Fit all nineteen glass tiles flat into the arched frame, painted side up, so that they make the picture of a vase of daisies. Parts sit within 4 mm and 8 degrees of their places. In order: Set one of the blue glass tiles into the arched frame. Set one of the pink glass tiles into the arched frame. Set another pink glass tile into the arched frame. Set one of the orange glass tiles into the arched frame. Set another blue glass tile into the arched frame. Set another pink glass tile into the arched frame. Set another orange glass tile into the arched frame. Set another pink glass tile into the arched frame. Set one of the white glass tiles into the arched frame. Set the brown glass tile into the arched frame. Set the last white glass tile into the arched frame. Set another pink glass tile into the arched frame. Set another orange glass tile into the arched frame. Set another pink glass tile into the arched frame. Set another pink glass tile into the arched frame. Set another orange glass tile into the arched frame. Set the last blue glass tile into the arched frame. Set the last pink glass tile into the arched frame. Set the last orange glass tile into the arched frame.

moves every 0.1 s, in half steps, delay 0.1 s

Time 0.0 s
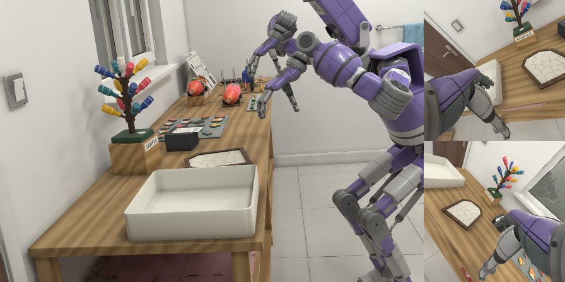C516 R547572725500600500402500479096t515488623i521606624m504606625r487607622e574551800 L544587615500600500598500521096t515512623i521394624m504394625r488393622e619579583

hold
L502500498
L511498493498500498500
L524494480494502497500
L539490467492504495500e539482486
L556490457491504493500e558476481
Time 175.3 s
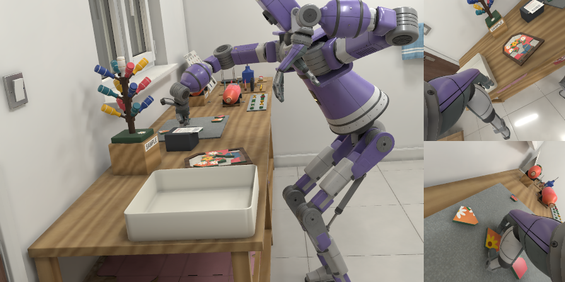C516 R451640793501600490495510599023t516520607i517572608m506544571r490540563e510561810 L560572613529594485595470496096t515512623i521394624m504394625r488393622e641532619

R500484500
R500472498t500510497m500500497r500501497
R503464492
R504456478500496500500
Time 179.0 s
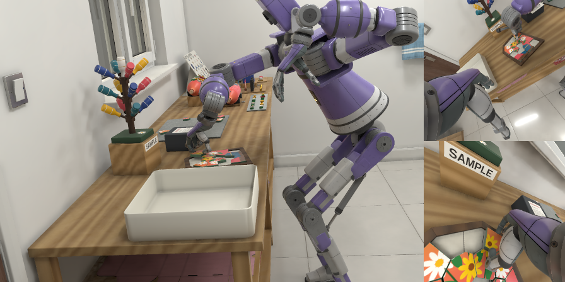C516 R475637684508600494424510564023t517520607i517572608m506545563r490542556e503573744 L560572613529594485595470496096t515512623i521394624m504394625r488393622e641532619

hold
R500502500
hold
hold
hold
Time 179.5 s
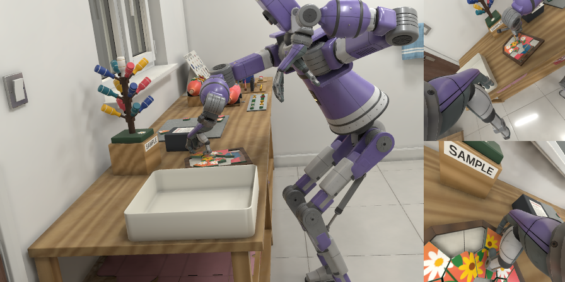C516 R475638684508600494424510564023t517520607i517572608m506545563r490542556e504574743 L560572613529594485595470496096t515512623i521394624m504394625r488393622e641532619

Rt500505499i500495499
Rt500501500i500499500
Rt500499500i500501500
Rt500498500i500502500
Rt498497500i500503500
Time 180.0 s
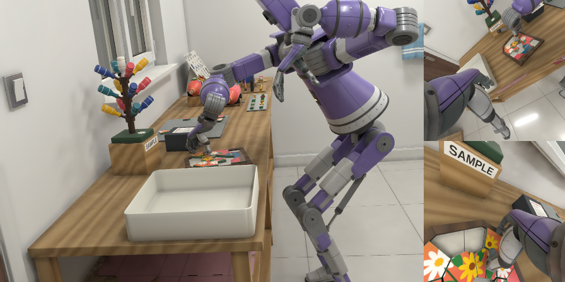C516 R475638684508600494424510564024t517520607i517573608m506545563r490542556e504574743 L560572613529594485595470496096t515512623i521394624m504394625r488393622e641532619

Rt500498500i500503500m500499503r500499502
Ri499502500m500499507r500499505
Rm500498507r500498508
R500494500t500500499m500500506r500499506
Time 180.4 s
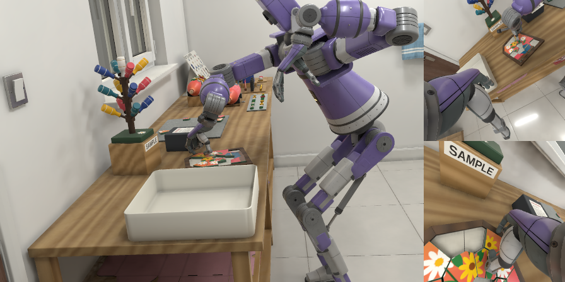C516 R475638684507600494424510564027t516517607i517576608m506544568r490541559e504574743 L560572613529594485595470496096t515512623i521394624m504394625r488393622e641532619

R502486500m500500505r500500505
R500476502
R497468506r500500502
R490454517500502500500
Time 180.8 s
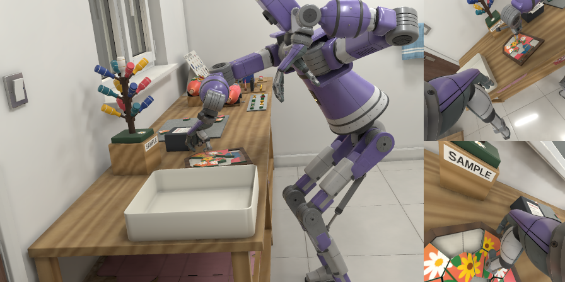C516 R475636684507600494424510564027t516518606i516576608m506543573r490540565e503573744 L560572613529594485595470496096t515512623i521394624m504394625r488393622e641532619

R481438534500506500500
R471430558500510500500e479444550
R460430583500512500500m500500501e478434568
R452440602500516500500e484444587
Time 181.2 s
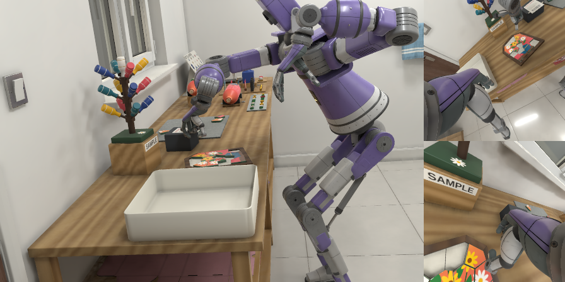C516 R470621694506600493427509568027t516518606i516576608m506543574r490540566e500565751 L560572613529594486595470496096t515512623i521394624m504394625r488393622e641532619

R451460614500518498500e492450592
R451478622502518498500e498466592
R454490624502518498500e504484591
R456496625500520500500e510496591
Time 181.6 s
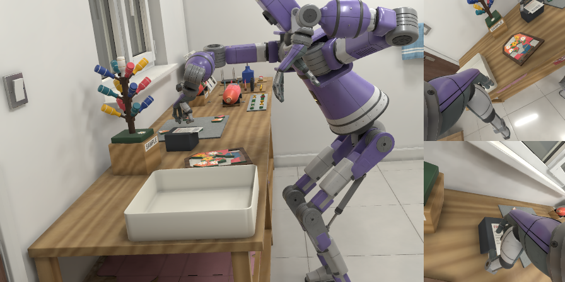C516 R459614719506600493437510577027t516518606i516576608m506543575r490540566e498555771 L560572613529594486595470496096t515512623i521394624m504394625r488393622e641533619

R460500629500520500500e514498588
R466502627502518500500e520498584
R468500632502520500500e526498585
R472502630500520500500e529502579
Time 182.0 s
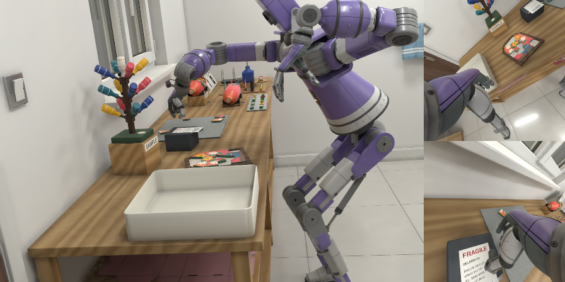C516 R451613747505600492449510585027t516518606i516576608m506543575r490540566e501554790 L560571613529595486595470496096t515512623i521394624m504394625r488393622e641533619

R476506630500520500500e531504573
R482506633502522500500e534502567
R488510629502520500500e533502559
R492512634500520500500e537506560
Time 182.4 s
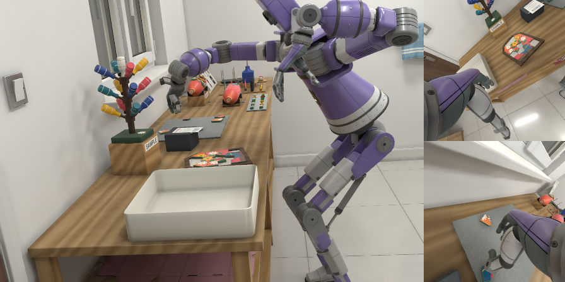C516 R447614775504600491463510592027t516518606i516576608m506543575r490540566e508554806 L560571613529594486595470496096t515512623i521394624m504394625r488393622e641533619

R494514634500520502500e541508558
R500518635500520502500e539508552
R506522629500520500500e534518543
R510524633502522500500e535518539
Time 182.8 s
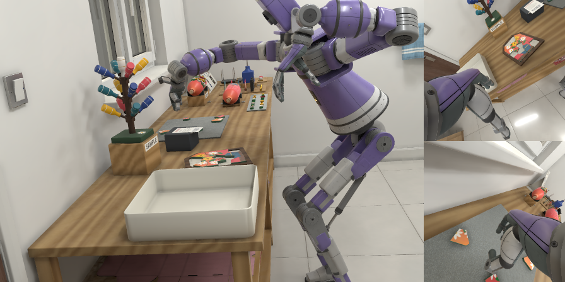C516 R446618804502599490477510597027t516518606i516576608m506543575r490540566e516556818 L560572613529594486595470496096t515512623i521394624m504394625r488393622e641533619

R514528632502520500500e535514535
R518532626500520500500e529512529
R523536625500520500500e528514525
R523540617502518500500e522514518
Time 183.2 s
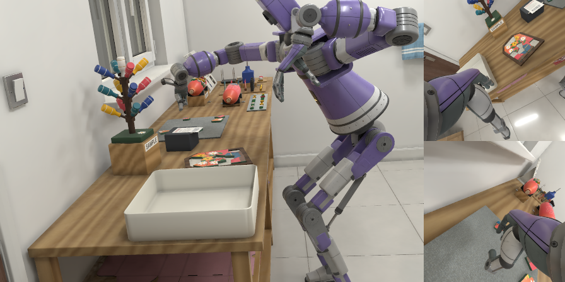C516 R450624832501599490492510599027t516518606i516576608m506543575r490540566e523559826 L560572613529594486595470496096t515512623i521394624m504394625r488393622e641533619

R523540601502514502500
R517536572500510502500
R514528549500508500500
R506522525502504500500
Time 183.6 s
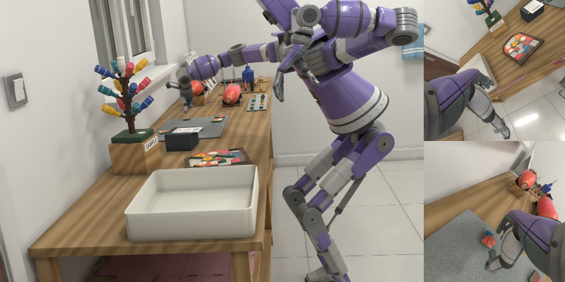C516 R454633851500599490502510599027t516518606i516576608m506543575r490540566e527562829 L560572613529594485595470496096t515512623i521394624m504394625r488393622e641532619

R501520508
R500514502
R500506500
hold
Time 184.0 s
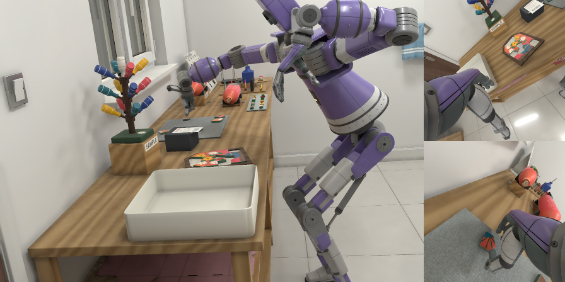C516 R455636854500600490503510600027t516518606i516576608m506543575r490540566e527564829 L560572613529594485595470496096t515512623i521394624m504394625r488393622e641532619

hold
R494510499
R488520501
R488522499
R496518500
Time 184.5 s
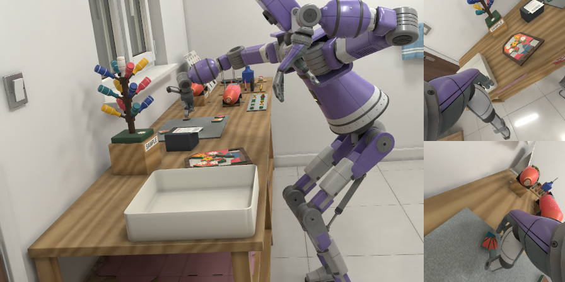C516 R453638854500600490503510600027t516518606i516576608m506543575r490540566e525565827 L560572613529594485595470496096t515512623i521394624m504394625r488393622e641532619

R500510500
hold
hold
Rt500502500i500497500
Rt501505500i501495500
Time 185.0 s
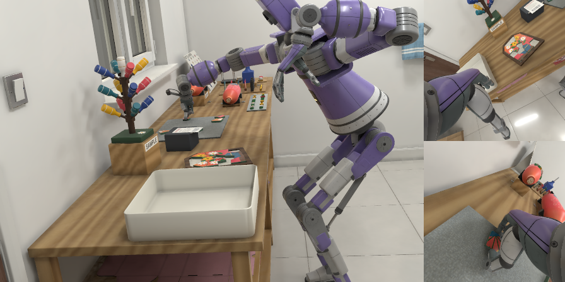C516 R453641854500600491503510600027t516518606i516576608m506543575r490540566e524567826 L560572613529594485595470496096t515512623i521394624m504394625r488393622e641532619

Ri501495500
Ri501495500
Rt499499500i500498499
Rt500503499i501495498m500500498r500500498
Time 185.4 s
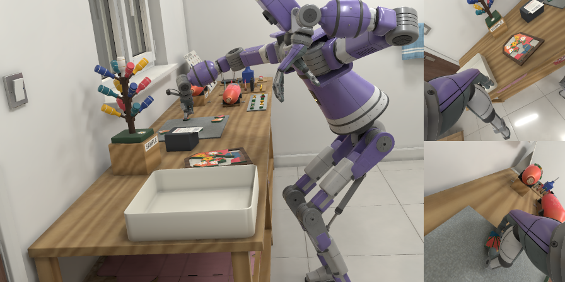C516 R453641854500600491503509600021t517521606i517571608m506543575r490540566e524567826 L560572613529594485595470496096t515512623i521394624m504394625r488393622e641532619

Rt500507498i501492496m500500497r500500497
Rt501509498i501492497m500500497
R500498500t501510497i502490496m500500497r500500497
R500490500m500500497r500500497
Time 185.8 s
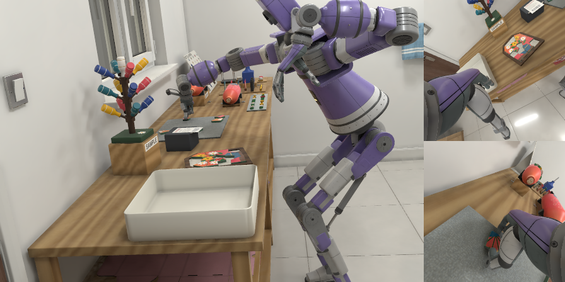C516 R453641854500600490503510600021t517521607i517571608m506543572r490540563e524567826 L560572613529594485595470496096t515512623i521394624m504394625r488393622e641532619

R498480500m500500497
R497472492500496500500m500500497r500500497
R496466480500486500500
R494460455500470500500m500500497r500501497
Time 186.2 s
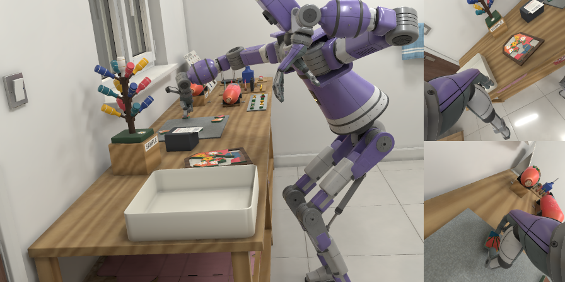C516 R453637853500600490502510600021t517521607i518571608m506544568r490540560e525565827 L560572613529594485595470496096t515512623i521394624m504394625r488393622e641532619

R490454429500454500500e524470522
R489456405500438500500m500500497r500501498
R489456382498422500500
R491460375498416500500
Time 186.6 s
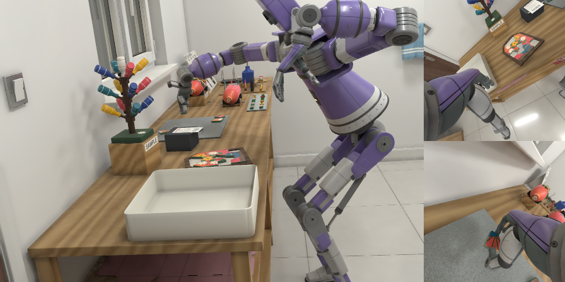C516 R451629842502600491476509597021t517521607i518571608m506544565r490541557e530560831 L560572613529594485595470496096t515512623i521394624m504394625r488393622e641532619

R494466373500416500500i501490497m500501499r500501499
R498470371500414500500e502488502
R502474368498412498500e496488498
R506478368498414498500e492492495
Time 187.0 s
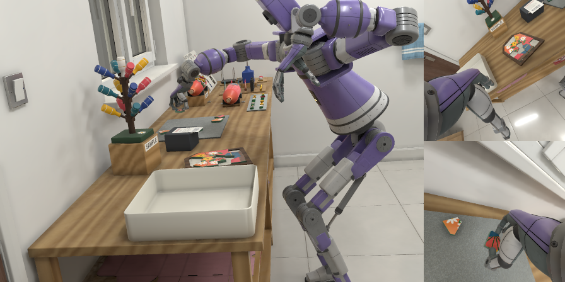C516 R449620811507600495419509558021t517521607i518571608m506544563r490542556e533558833 L560572613530594485595470496096t515512623i521394624m504394625r488393622e641533619

R508482368498414500500e483494488
R514484369498412500500e477494484
R516484365498410500500
R522490369498412498500
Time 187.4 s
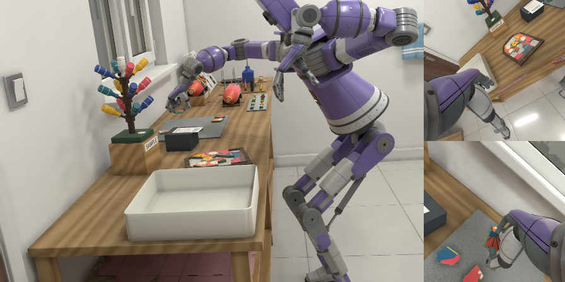C516 R452615783509600501400509496021t517521607i518571608m506545563r490542556e530556831 L560572613529594485595470496096t515512623i521394624m504394625r488393622e641533619

R526492366498412498500
R528494368498412500500e450500453
R532496370498414500500e447500445
R538498371498414498500e446504437
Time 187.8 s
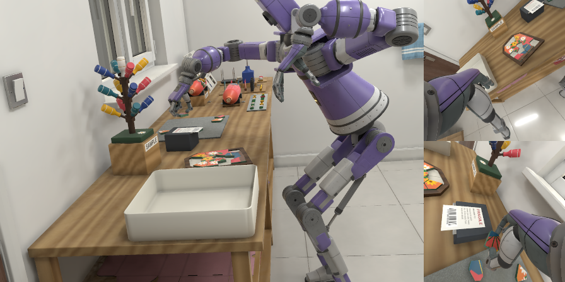C516 R457613755507600507424510436021t517521607i518571608m506545563r490542556e520556823 L560572613529594485595470496096t515512623i521394624m504394625r488393622e641533619

R540500375498416500500e445510427
R544502371498414500500e444514414
R548502376500416500500e447516405
R552504374500414500500e450516391
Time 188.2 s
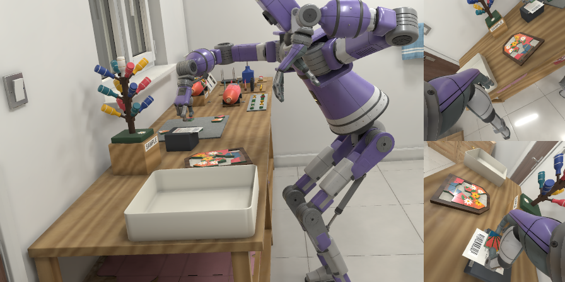C516 R465613727502600509476510403021t517521607i518571608m506545563r490542556e509557808 L560572613529594485595470497096t515512623i521394624m504394625r488393622e641533619

R553508378500416500500
R557518383498418500500
R556528389498422500500
R556542393500426500500e492528365
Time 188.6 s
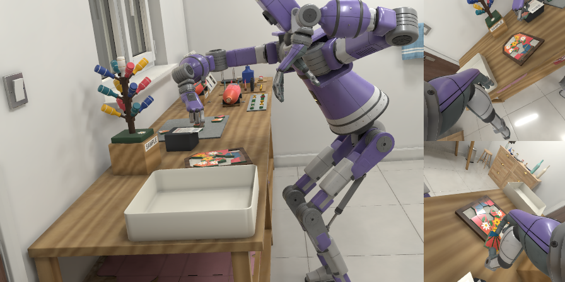C516 R477615701497600509538510408021t517521607i518571608m506545563r490542556e499562783 L560572613529594485595470497096t515512623i521394624m504394625r488393622e641533619

R556554399500432502500e505528364
R550560414498442502500e515532381
R538558435498454502500
R526544456500468500500
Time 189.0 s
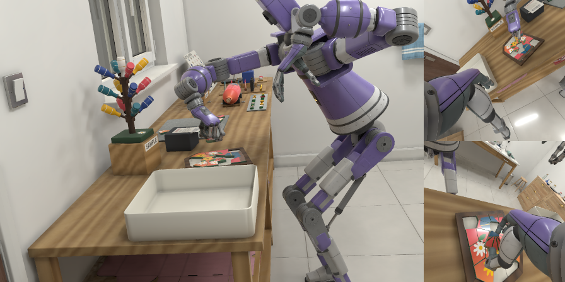C516 R487625681493600506575509435021t517521607i518571608m506545563r490542556e500569755 L560572613529594485595470496096t515512623i521394624m504394625r488393622e641533619

R519530470500480500500
R509520485500490502500
R502518496
R500512500
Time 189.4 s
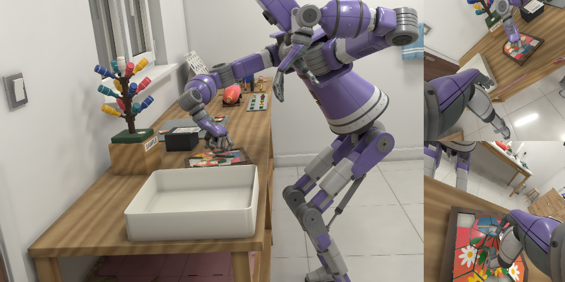C516 R492633672492600504587509452021t517521607i518571608m506545563r490542556e504573743 L560572613529594485595470496096t515512623i521394624m504394625r488393622e641533619

hold
hold
hold
R496500500
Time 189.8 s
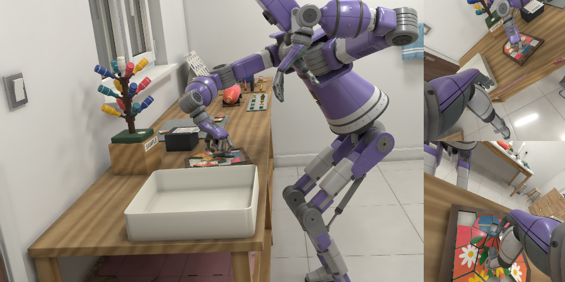C516 R493635672491600504588510453021t517521607i518571608m506545563r490542556e504574743 L560572613529594485595470496096t515512623i521394624m504394625r488393622e641533619

R494504499500498500500
R498508498
R500508500
R500508500
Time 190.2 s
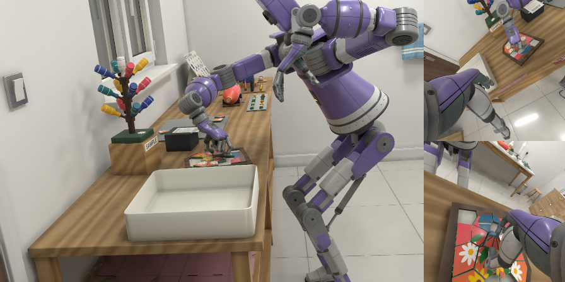C516 R492636672491600504588510454021t517521607i518571608m506545563r490542556e504574742 L560572613529594485595470496096t515512623i521394624m504394625r488393622e641533619

R500508500
R500508500
R500506500
hold
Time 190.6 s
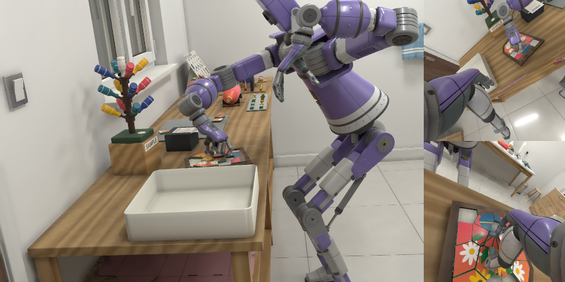C516 R492638672491600504588510454021t517521607i518571608m506545563r490542556e505575741 L560572613529594485595470496096t515512623i521394624m504394625r488393622e641533619

hold
R500500500
hold
Rt500507497i500492497
Rt500502499i500497499
Rt500499500i500501500
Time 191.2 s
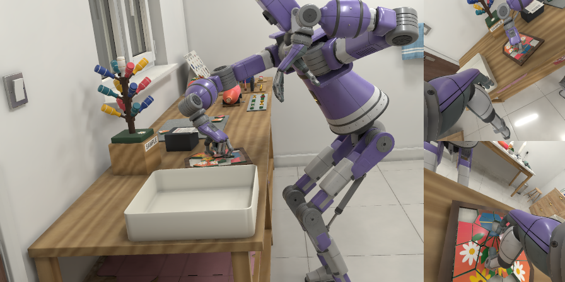C516 R492638672491600504588510454021t517521607i517571608m506545563r490542556e505575741 L560572613529594485595470496096t515512623i521394624m504394625r488393622e641533619

Rt500498500
Rt499497500i500502500
Rt499497500i500503500
Rt499496501i499506500m500499504r500499504
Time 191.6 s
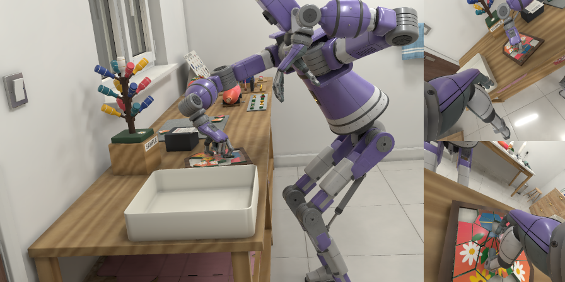C516 R492638672491600504588510454025t517519607i517573608m506545563r490542556e505575741 L560572613529594485595470496096t515512623i521394624m504394625r488393622e641533619

Rt499497500i499505499m500499507r500498506
Rm500499507r500497507
Rm500500506r500499506
R500498500m500500504r500500504
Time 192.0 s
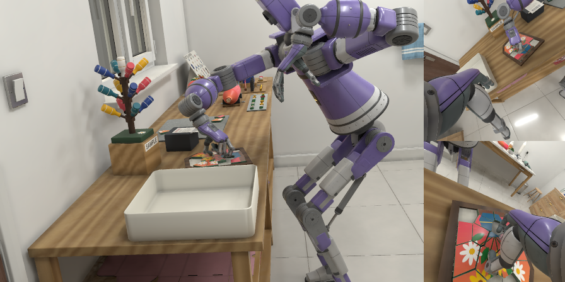C516 R492638672491600504588510454030t516516607i516578608m506543569r490540561e505575741 L560572613529594485595470496096t515512623i521394624m504394625r488393622e641533619

R500490500m500500503
R498480502r500500501
R493472505500504500500r500500501
R487466511500512500500
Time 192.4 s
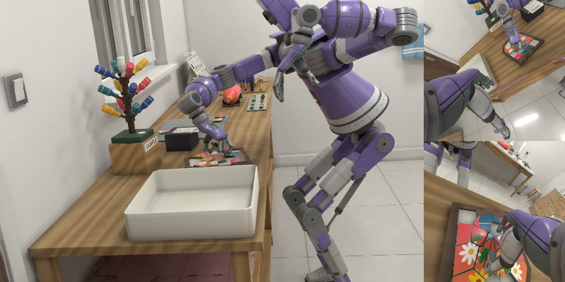C516 R492635672491600504588510454030t516516607i516578607m506543574r490540565e504574742 L560572613529594485595470496096t515512623i521394624m504394625r488393622e641533619

R467456527500528500500e480472546
R448448543500544500500e475466570
R428446564500562498500e477470592
R414446580500578498500e482468611
